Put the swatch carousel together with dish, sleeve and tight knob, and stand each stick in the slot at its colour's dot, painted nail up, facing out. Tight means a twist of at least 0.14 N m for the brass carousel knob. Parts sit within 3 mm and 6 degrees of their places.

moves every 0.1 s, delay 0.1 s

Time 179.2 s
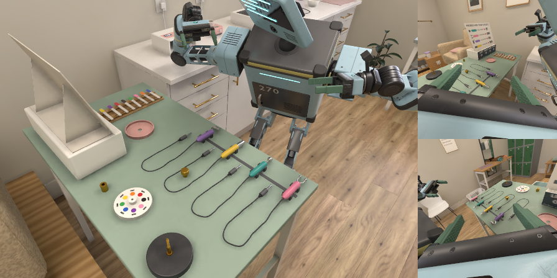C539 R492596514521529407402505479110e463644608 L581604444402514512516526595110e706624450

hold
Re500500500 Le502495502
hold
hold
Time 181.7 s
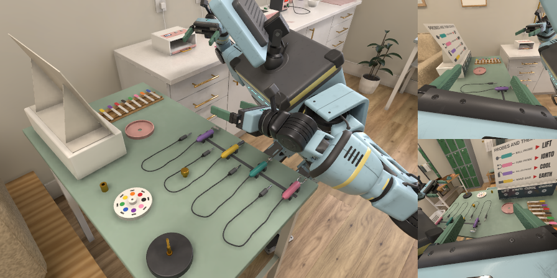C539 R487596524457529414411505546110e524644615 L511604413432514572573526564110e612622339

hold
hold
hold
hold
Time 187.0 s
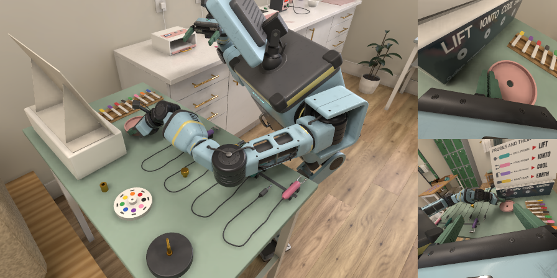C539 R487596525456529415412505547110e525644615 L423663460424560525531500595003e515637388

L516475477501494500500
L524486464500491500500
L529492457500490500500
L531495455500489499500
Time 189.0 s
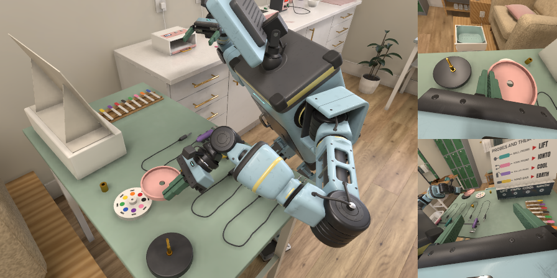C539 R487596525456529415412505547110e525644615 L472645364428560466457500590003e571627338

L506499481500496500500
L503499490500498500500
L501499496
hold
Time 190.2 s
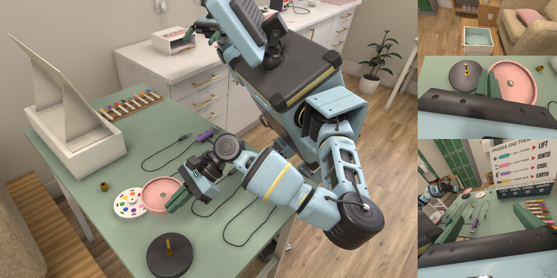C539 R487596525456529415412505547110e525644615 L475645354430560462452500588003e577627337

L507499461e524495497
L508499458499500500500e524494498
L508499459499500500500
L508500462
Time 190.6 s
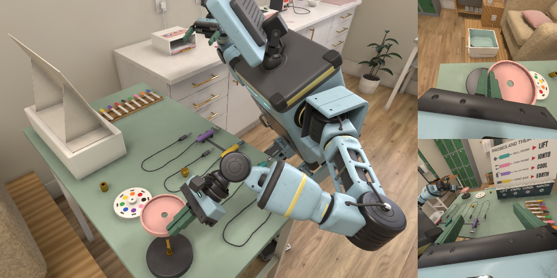C539 R487596525456529415412505547110e525644615 L478645337431561461452502588003e587626336

L506502468
L504508481499499500500
L501514493
L500520498
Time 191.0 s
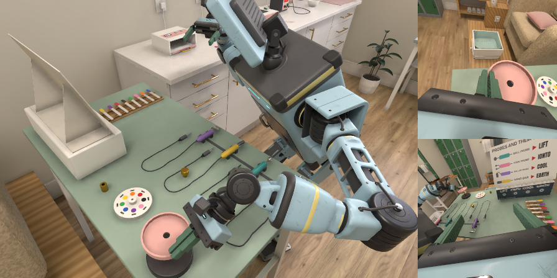C539 R487596525456529415412505547110e525644615 L481647326431561460452502587003e593626336

L500522499
L500523500
L500523500
L500522500
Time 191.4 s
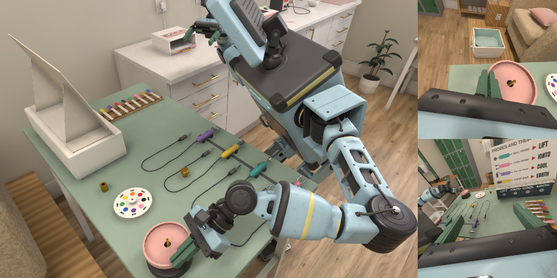C539 R487596525456529415412505547110e525644615 L480657326431561460451503587003e594628336

L500520500
L500515500
L500511500
L500505500
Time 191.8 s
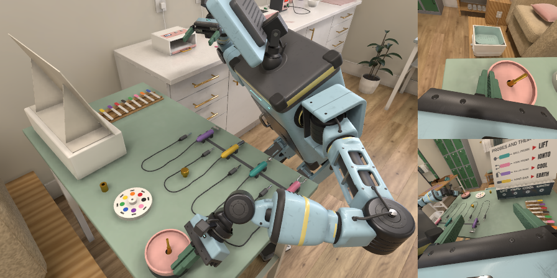C539 R487596525456529415412505547110e525644615 L481664326431560460452503587003e595630336

hold
hold
L499501501500500499519
hold
hold
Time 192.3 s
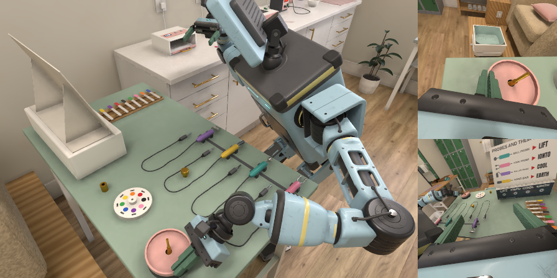C539 R487596525456529415412505547110e525644615 L481665326431561460451503587008e594631336

hold
hold
hold
L505489502
L509478504
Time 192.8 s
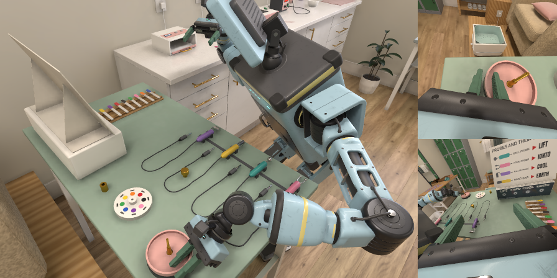C539 R487596525456529415412505547110e525644615 L481665326432561460452503587022e594631336

L513465507
L513459510500500500526e510486499
L506462515500501500500
L495470522501503500500
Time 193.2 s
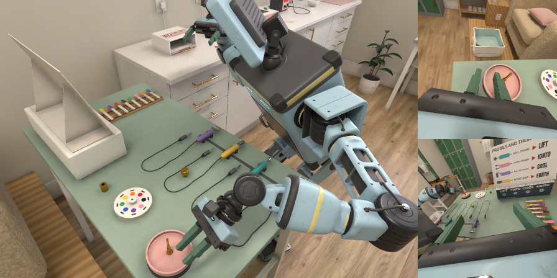C539 R487596525456529415412505547110e525644615 L486650329431561460451503587035e598626336

L479483530501504500500
L467493535500504500500
L461497537500505500500
L460498538500505501500
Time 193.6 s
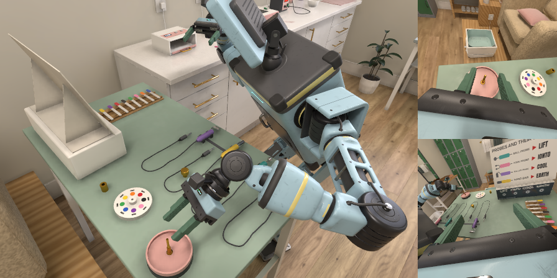C539 R487596525456529415412505547110e525644615 L475643343429561464457502590048e587626336

L461499538500505501500e455501509
L462502538501505500500e455500512
L461503538501505501500e457502514
L462507538500505501500e459504516
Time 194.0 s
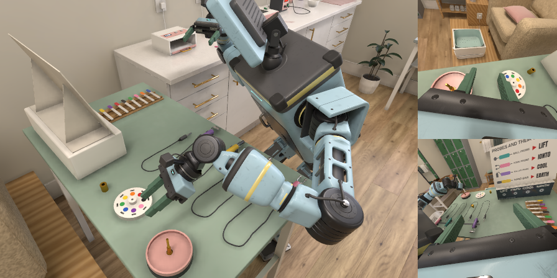C539 R487596525456529415412505547110e525644615 L458643359426561470463501593048e567626339

L462509538500505501500
L462512538500505500500
L463514537500505500500
L463515537500505501500
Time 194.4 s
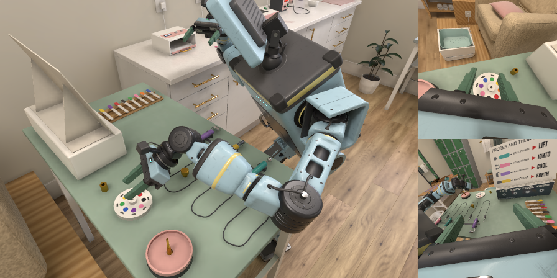C539 R487596525456529415412505547110e525644615 L441648375424560476470501596048e550629347

L464515536501505501500e468505525
L466513533501505501500
L472510527500504501500
L480508521500503501500
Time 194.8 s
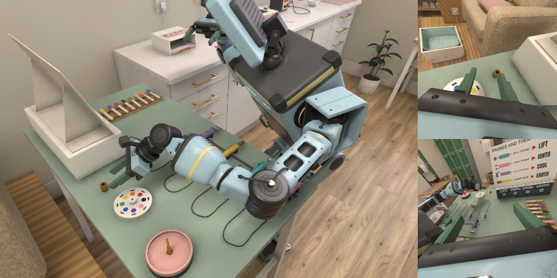C539 R487596525456529415412505547110e525644615 L426654389422560482477500597048e535631358

L487505513
L493503507500501500500
hold
hold
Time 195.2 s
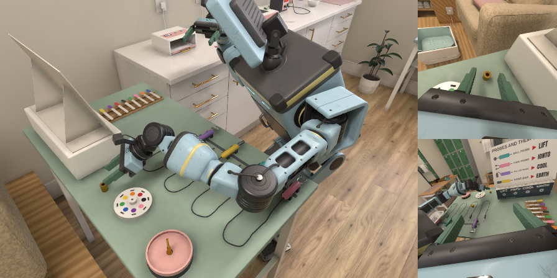C539 R487596525456529415412505547110e525644615 L421656394422560483480500598048e530633364

hold
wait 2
L496507500
L491514500
L488520500
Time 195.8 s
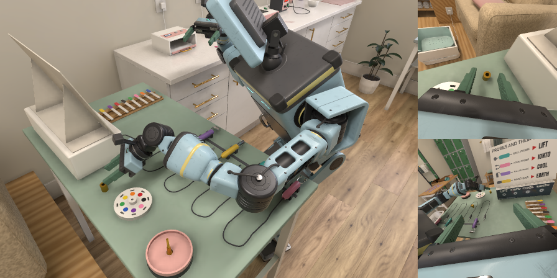C539 R487596525456529415412505547110e525644615 L421657394421560484480500598048e529633364

L488521500
L490519500
L492515500
L495511500
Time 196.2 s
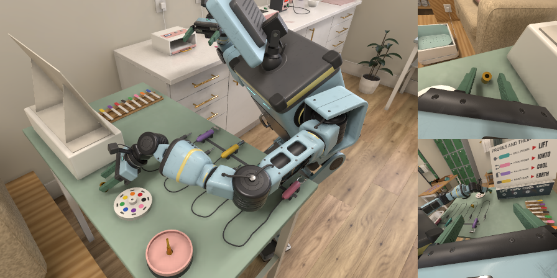C539 R487596525456529415412505547110e525644615 L416665394422560484480500598048e527637368

L497508500
L498505499
hold
hold
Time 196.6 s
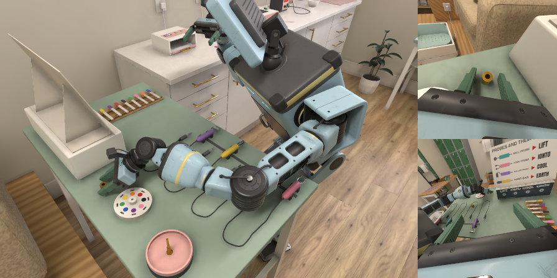C539 R487596525456529415412505547110e525644615 L414669394421560484480500598048e526639369

L500500500501500501460
L500500500501500500460
L500500499500500500460
L500499500500500500470
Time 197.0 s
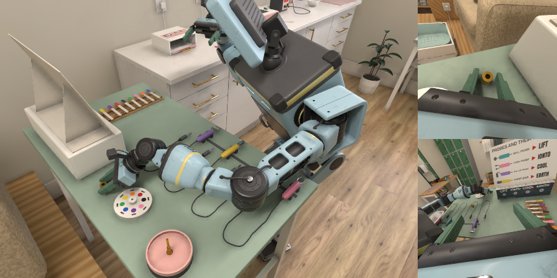C539 R487596525456529415412505547110e525644615 L414669394421560484480499598030e526639369

hold
hold
hold
hold
L500489500
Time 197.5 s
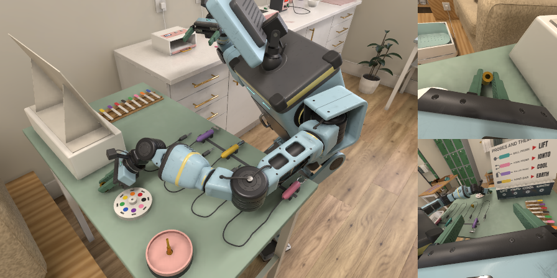C539 R487596525456529415412505547110e525644615 L414669394421560484480499598021e526639369

L501477500e498484498
L504467497499499500500e501481495
L509466493e505484491
L520473484500497500500e513488482
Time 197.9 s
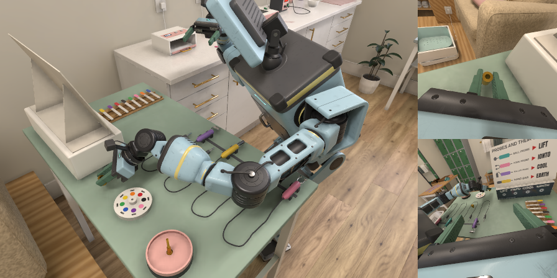C539 R487596525456529415412505547110e525644615 L415659393421559483479500598021e526634368

L531480476500495500500
L538486470500494500500
L541488468500494500500
L542490468500494500500
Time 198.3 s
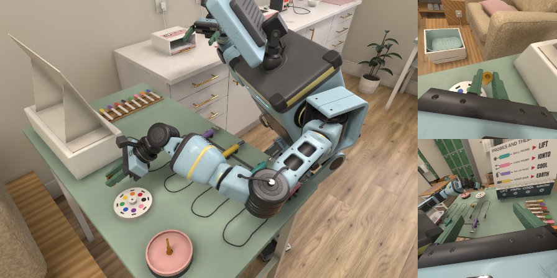C539 R487596525456529415412505547110e525644615 L429650383423559478472500596021e535630358

L542490468500494499500
L542490467500494499500e536493476
L542490467500493500500e539492477
L542490467500493500500
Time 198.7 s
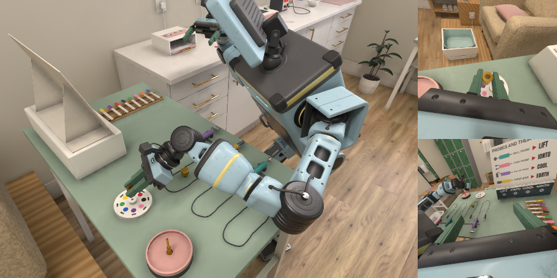C539 R487596525456529415412505547110e525644615 L447646369425559471464500593021e550629347

L541490467500494499500
L541490468500494499500
L539492470500494500500
L531501476500495500500
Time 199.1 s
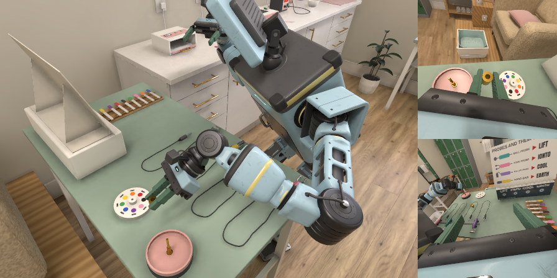C539 R487596525456529415412505547110e525644615 L465641356428559464455500589021e567627339

L521510482
L511512490500499500500
L504510496
L501506499
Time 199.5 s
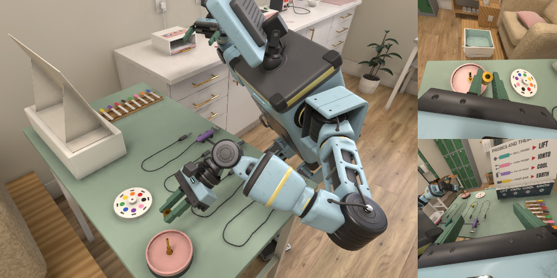C539 R487596525456529415412505547110e525644615 L473645350429559462452500588021e579627337

hold
hold
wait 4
L500499491
L500499481500499500500e507496499
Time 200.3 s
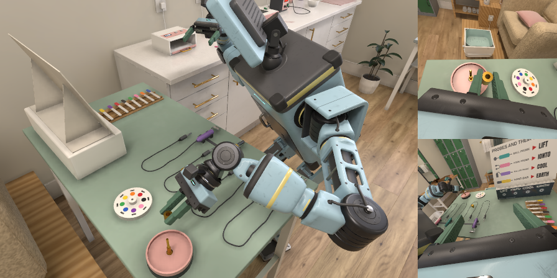C539 R487596525456529415412505547110e525644615 L473646349429559461452500588021e579628337

L500499476e511495498
L500500477
L500504483
L500510491
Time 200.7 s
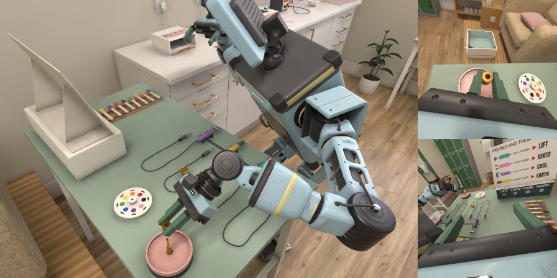C539 R487596525456529415412505547110e525644615 L473646341430559461451500587021e583627336

L500516496
L500520499
L500519500
L500514500
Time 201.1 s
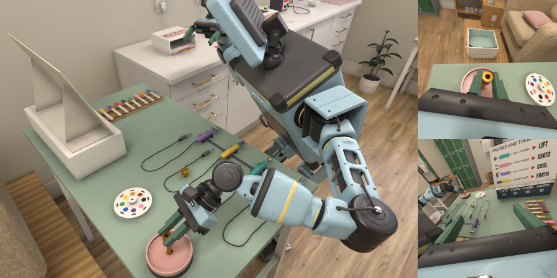C539 R487596525456529415412505547110e525644615 L473652338430559461451500587021e584629336

L500507500
hold
hold
L500502500
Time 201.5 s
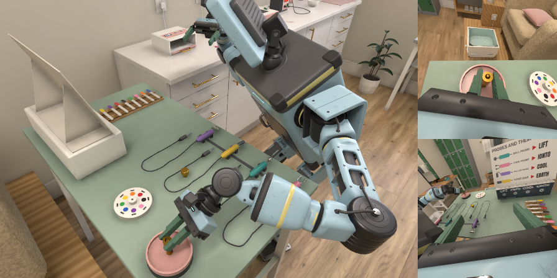C539 R487596525456529415412505547110e525644615 L473656338430559461452500587021e585630336

L500505501
L500506501
L500505500
hold
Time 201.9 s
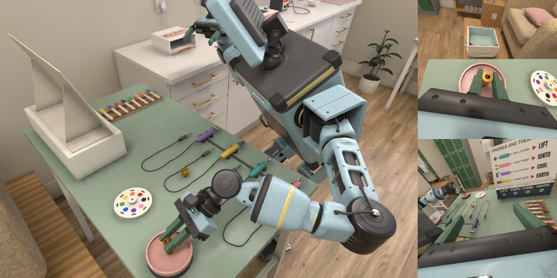C539 R487596525456529415412505547110e525644615 L473657338430559461451500587021e585630336

L500502500
L500500500501500500500
hold
hold
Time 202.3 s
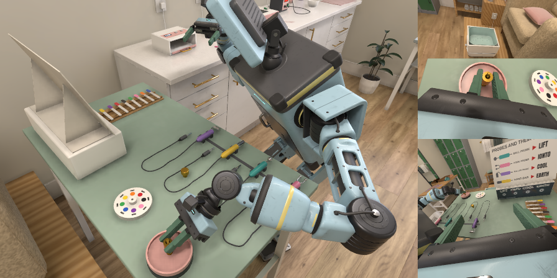C539 R487596525456529415412505547110e525644615 L473658338430560461451499587021e585631336

L500506500
L500513500
L500514500
L500510500
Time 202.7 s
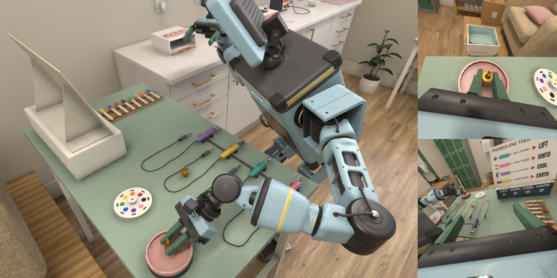C539 R487596525456529415412505547110e525644615 L473662338430560462452499587021e585632336

hold
L500502500
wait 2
L500501500500500500519
hold
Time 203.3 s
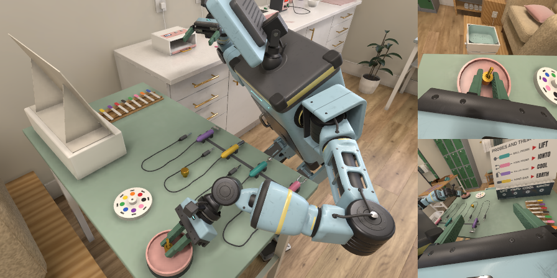C539 R487596525456529415412505547110e525644615 L473663338430560461452499587021e585632336

hold
hold
hold
hold
L504489503
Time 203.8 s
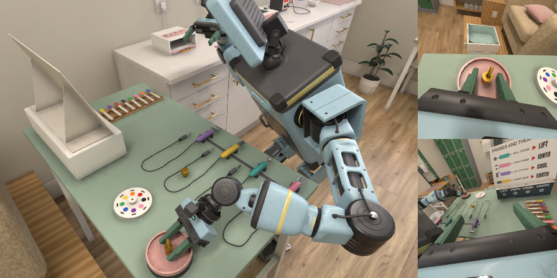C539 R487596525456529415412505547110e525644615 L473664338430560461452499587040e586633336

L509477505
L514465507
L514460510500500499508e507484498
L505466518500502499500
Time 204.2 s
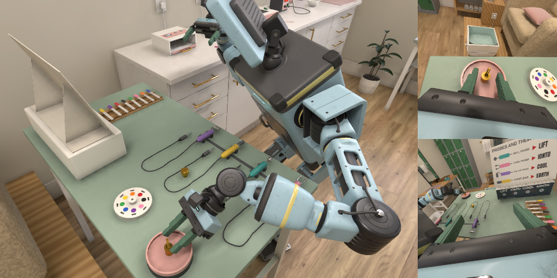C539 R487596525456529415412505547110e525644615 L477655340430560461451499587040e588630336

L492479525500505499500
L477496533500507499500
L467506538500509499500
L463512542500510499500
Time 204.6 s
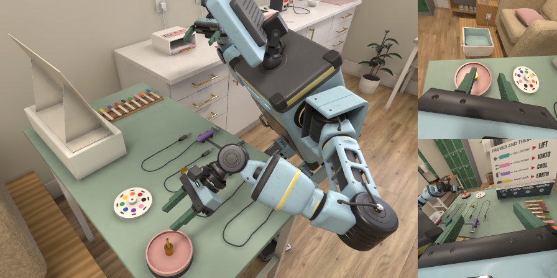C539 R487596525456529415412505547110e525644615 L474645350428560466457500590048e582627336

L463512541500510500500e461505510
L464511541500509500500e462504512
L466509539500509500500e463505514
L472509532501508499500e470505513
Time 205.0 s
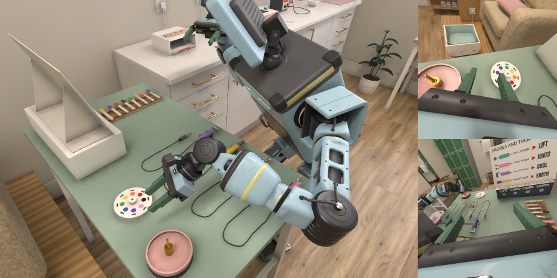C539 R487596525456529415412505547110e525644615 L458650368425561476470500595048e564630341

L480507523500506499500e479503510
L487503515500504500500
L493502508
L498501503
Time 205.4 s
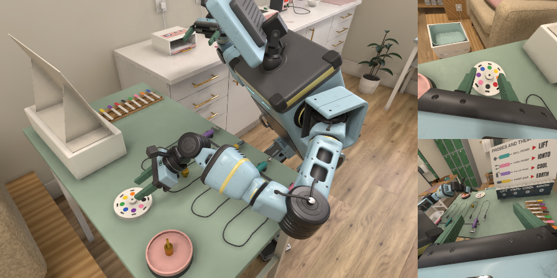C539 R487596525456529415412505547110e525644615 L448653378423562484479500598048e553631345

hold
L500500500
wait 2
L496507501
L492514501
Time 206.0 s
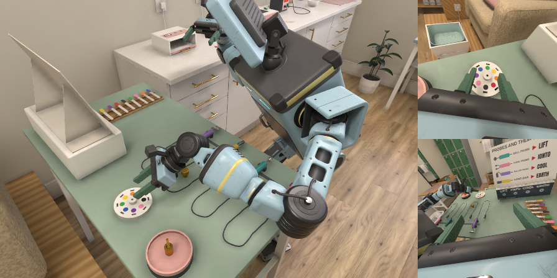C539 R487596525456529415412505547110e525644615 L448654379423562484480500598048e553631346

L490520501
L489521501500500501500
L491519501
L493515501
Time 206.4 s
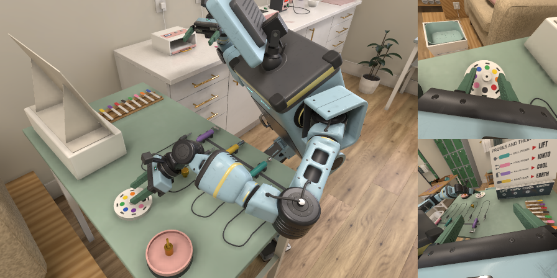C539 R487596525456529415412505547110e525644615 L444661380423562484480500598048e550635347

L495511500
L497508500
L498504499
L499501499
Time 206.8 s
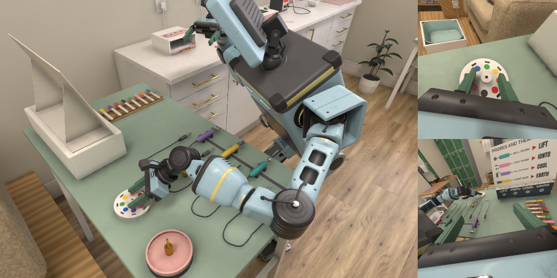C539 R487596525456529415412505547110e525644615 L441666380423562484480500598048e549638349

hold
L500500501500500500460
L500500500500500500460
L500500500500500500460
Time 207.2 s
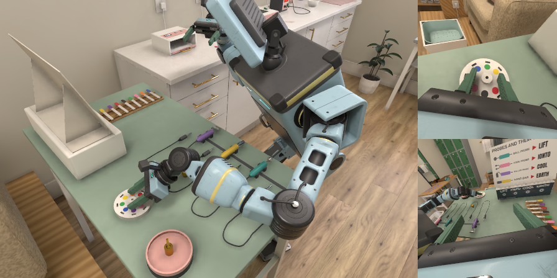C539 R487596525456529415412505547110e525644615 L441667380423562484480500598040e549638349

hold
hold
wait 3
L500489500
L501478500e499486498
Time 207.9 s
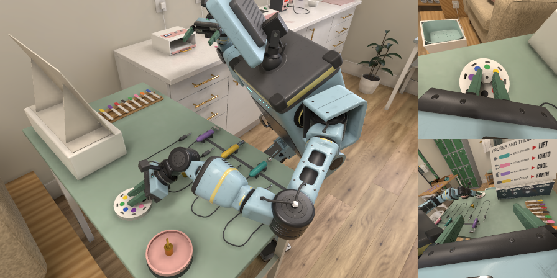C539 R487596525456529415412505547110e525644615 L441667380423562484480500598024e549638349

L505467499500499500500
L511464497500497500500
L522467492500493500500
L534475487500489500500
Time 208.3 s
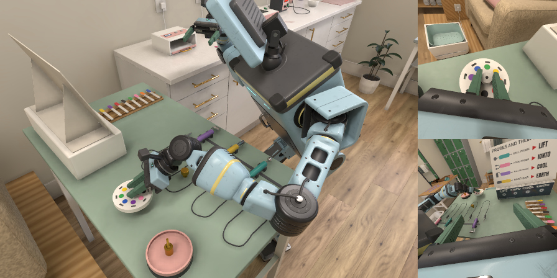C539 R487596525456529415412505547110e525644615 L443654379423562482478500597024e549632347

L541479484500486500500
L541482485500486500500
L534486488500488500500e516490492
L525490490500491499500
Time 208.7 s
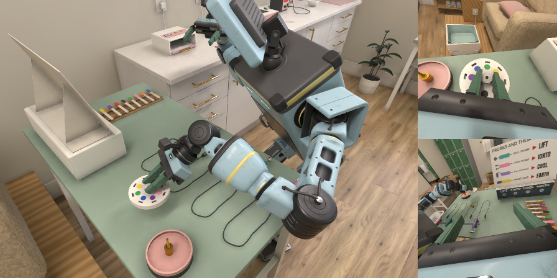C539 R487596525456529415412505547110e525644615 L459645373427561469460500592024e557628343

L516494493500495499500
L509497497500497500500
L504499499
hold
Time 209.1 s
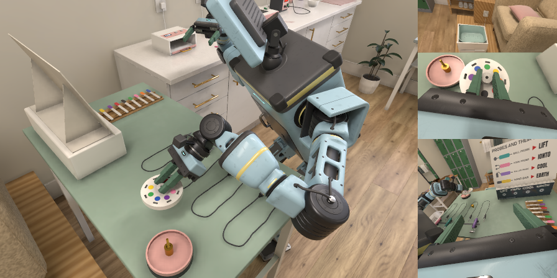C539 R487596525456529415412505547110e525644615 L467642371431562463452500588024e561626341

hold
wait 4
L502500489
L504500477
L506499466
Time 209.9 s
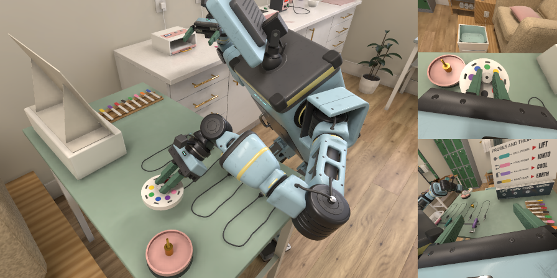C539 R487596525456529415412505547110e525644615 L467642369431562462452500588024e562626341

L508498460
L509499457
L508499458e530497493
L507499461
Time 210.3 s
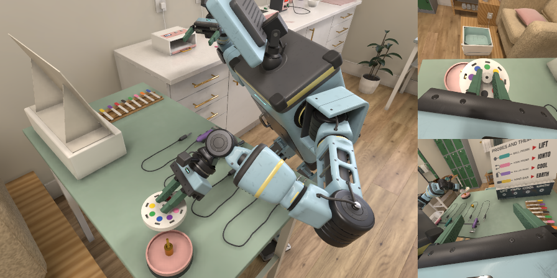C539 R487596525456529415412505547110e525644615 L471642353431562462452500588024e574626338

L507500466
L504506479
L502508491
L500506498
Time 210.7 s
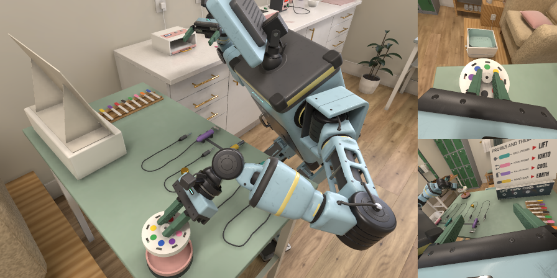C539 R487596525456529415412505547110e525644615 L474643339431562462452500588024e583626336

hold
hold
hold
L501501500
L501503501
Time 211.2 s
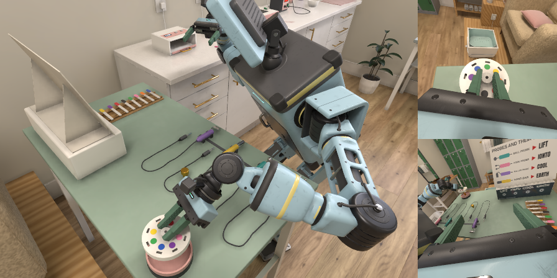C539 R487596525456529415412505547110e525644615 L474644338431562462452500588024e583626336

L501505500
L500505500
hold
hold
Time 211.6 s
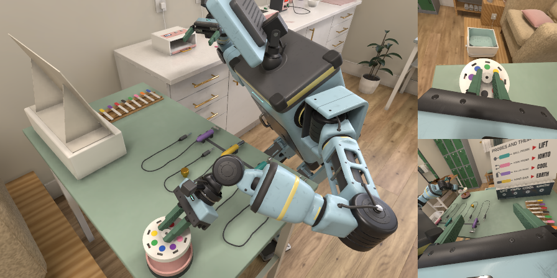C539 R487596525456529415412505547110e525644615 L474646338431562462452500588024e584627336

hold
L500506500
L500513500
L500516500
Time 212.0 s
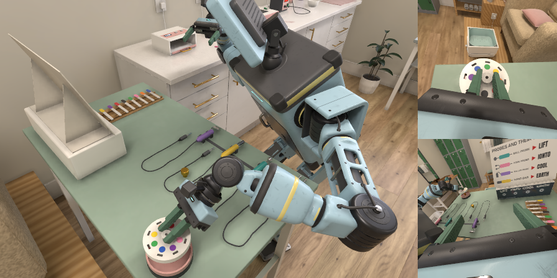C539 R487596525456529415412505547110e525644615 L474648338431562462452500588024e584627336

L500513500
L501510500
L500508501
L500504501
